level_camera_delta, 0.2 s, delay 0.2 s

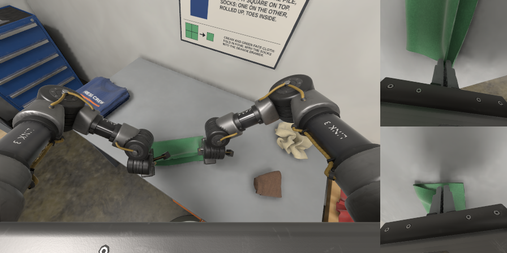R 73 708 355, -5 91 41, 10 42 -90, 3. L -180 708 303, -5 91 42, 11 42 -90, 4. Base. Head 0 54. Camera 1559, 0 81 58, 100 0 0

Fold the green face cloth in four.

R501505495501500500497 L500505494500500500503 E500500
